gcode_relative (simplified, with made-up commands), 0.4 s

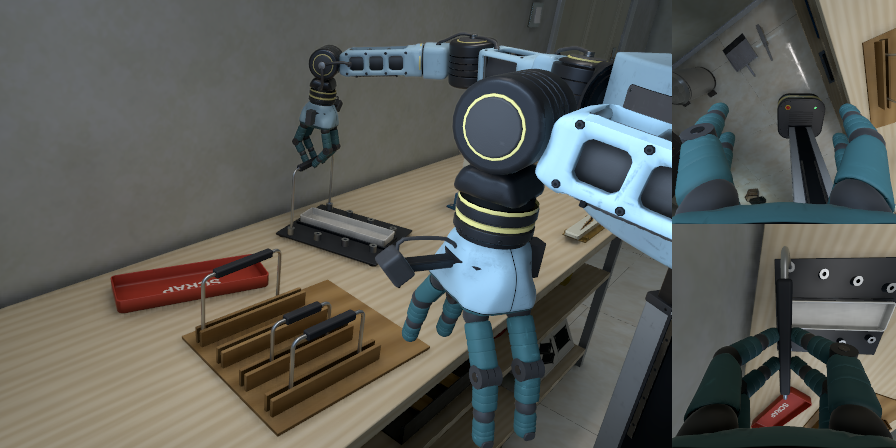R 355 -705 170, 5 -6 -100, -70 71 -8, 7, tips 19 -10 130, 19 13 131, -19 13 131, -19 -11 130. L 472 158 274, 0 0 -100, 0 -100 0, 112, tips 19 66 131, 19 -66 131, -19 -66 131, -19 66 131. Base. Camera 716 485 585, -31 -85 -42, -95 30 8

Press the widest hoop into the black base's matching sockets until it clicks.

T1 G91 G1 X0.1 Y-0.4 Z-3.6 A0.0 B0.0 C0.0 S0.0
